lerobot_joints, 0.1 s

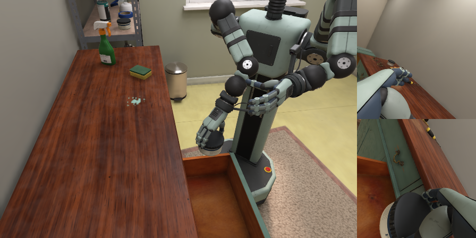R joints 123 -18 46 80 54 -5 20, 553 47 967, 0 -1 -100, 98 -21 0, 81, tips 12 -7 104, 18 93 101, 4 92 104, -10 90 102. L joints 151 2 -19 116 -59 38 41, 586 143 1224, 47 -87 -15, -88 -46 -11, 81, tips 12 24 95, 18 -102 96, 4 -103 97, -10 -104 94. Torso joints 747. Camera 1081 308 1550, -60 -47 -65, -62 79 0
{"right_j1.pos": 122.9, "right_j2.pos": -18.1, "right_j3.pos": 45.7, "right_j4.pos": 80.1, "right_j5.pos": 54.5, "right_j6.pos": -4.9, "right_j7.pos": 20.0, "right_grip.pos": 100, "right_thumb_x.pos": 12.5, "right_thumb_y.pos": -7.1, "right_thumb_z.pos": 103.6, "right_index_x.pos": 17.7, "right_index_y.pos": 93.1, "right_index_z.pos": 101.2, "right_middle_x.pos": 3.9, "right_middle_y.pos": 92.3, "right_middle_z.pos": 104.0, "right_ring_x.pos": -10.5, "right_ring_y.pos": 89.6, "right_ring_z.pos": 102.4, "left_j1.pos": 151.3, "left_j2.pos": 2.4, "left_j3.pos": -18.9, "left_j4.pos": 116.0, "left_j5.pos": -59.0, "left_j6.pos": 37.8, "left_j7.pos": 41.0, "left_grip.pos": 100, "left_thumb_x.pos": 12.5, "left_thumb_y.pos": 23.8, "left_thumb_z.pos": 95.0, "left_index_x.pos": 17.9, "left_index_y.pos": -102.1, "left_index_z.pos": 95.6, "left_middle_x.pos": 3.8, "left_middle_y.pos": -102.6, "left_middle_z.pos": 97.0, "left_ring_x.pos": -10.2, "left_ring_y.pos": -103.5, "left_ring_z.pos": 94.1, "t1.pos": 746.7}

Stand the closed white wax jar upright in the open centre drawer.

{"right_j1.pos": 114.7, "right_j2.pos": -15.2, "right_j3.pos": 46.5, "right_j4.pos": 80.3, "right_j5.pos": 50.7, "right_j6.pos": 5.3, "right_j7.pos": 11.0, "right_grip.pos": 90, "right_thumb_x.pos": 10.9, "right_thumb_y.pos": 8.0, "right_thumb_z.pos": 105.7, "right_index_x.pos": 16.1, "right_index_y.pos": 85.4, "right_index_z.pos": 103.6, "right_middle_x.pos": 5.1, "right_middle_y.pos": 84.3, "right_middle_z.pos": 105.0, "right_ring_x.pos": -9.9, "right_ring_y.pos": 87.0, "right_ring_z.pos": 103.1, "left_j1.pos": 151.3, "left_j2.pos": 2.4, "left_j3.pos": -18.8, "left_j4.pos": 116.0, "left_j5.pos": -58.9, "left_j6.pos": 37.8, "left_j7.pos": 41.1, "left_grip.pos": 100, "left_thumb_x.pos": 12.4, "left_thumb_y.pos": 23.8, "left_thumb_z.pos": 95.0, "left_index_x.pos": 17.7, "left_index_y.pos": -102.8, "left_index_z.pos": 95.3, "left_middle_x.pos": 3.3, "left_middle_y.pos": -102.2, "left_middle_z.pos": 97.7, "left_ring_x.pos": -10.2, "left_ring_y.pos": -103.5, "left_ring_z.pos": 94.1, "t1.pos": 746.1}
